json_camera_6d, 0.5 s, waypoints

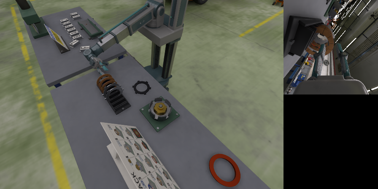R -255 -153 900, 63 64 -45, 47 -77 -44, 33. Base. Camera 735, -2 -59 -81
{"arm": {"position": [-0.255, -0.153, 0.900], "rotation": [0.621, -0.062, 0.781, 0.471, -0.767, -0.435], "gripper": 0.033}, "base": [0.000, 0.000, 0.000]}

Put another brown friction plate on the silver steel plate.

{"arm": {"position": [-0.239, -0.136, 0.887], "rotation": [0.599, -0.085, 0.796, 0.483, -0.755, -0.444], "gripper": 0.033}, "base": [0.000, 0.000, 0.000]}
